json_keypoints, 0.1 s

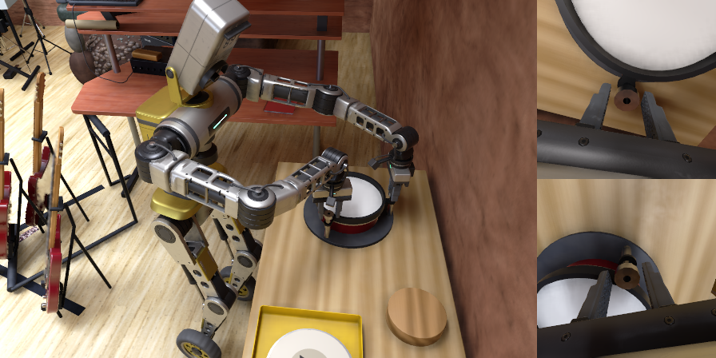R 446 27 114, 0 0 -100, -87 -49 0, 40. L 602 197 113, 0 0 -100, -39 92 0, 40. Base. Camera 691 -867 1060, -34 67 -66, 91 42 -3
{"right": {"points": [446.7, 26.3, 233.7, 472.4, 41.3, 113.7, 420.1, 11.8, 113.8]}, "left": {"points": [601.5, 196.6, 233.4, 590.2, 224.1, 113.3, 613.4, 168.9, 113.4]}, "base": [0.0, 0.0, 0.000]}

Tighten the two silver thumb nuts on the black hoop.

{"right": {"points": [446.8, 26.4, 233.7, 469.1, 46.0, 113.7, 423.4, 7.1, 113.8]}, "left": {"points": [601.5, 196.6, 234.3, 584.9, 221.2, 114.3, 618.7, 171.8, 114.4]}, "base": [-0.1, 0.0, 0.000]}
